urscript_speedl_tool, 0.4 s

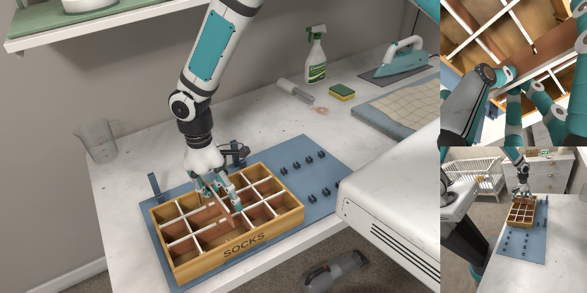R -93 554 545, 3 100 -5, -90 1 -44, 1, tips 0 -8 147, 89 -29 145, 6 7 148, -4 6 149, -89 -29 145. Camera 712, -8 61 79, 99 13 0

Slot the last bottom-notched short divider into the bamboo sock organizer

speedl(in_tool([-0.001, 0.031, 0.026, 0.00, 0.01, 0.00]), a=5)
rq_move(228)
set_thumb([0.000, 0.000, 0.000])
set_index([0.000, 0.000, 0.000])
set_middle([0.003, 0.004, 0.004])
set_ring([0.000, -0.001, -0.002])
set_little([0.000, 0.000, 0.000])
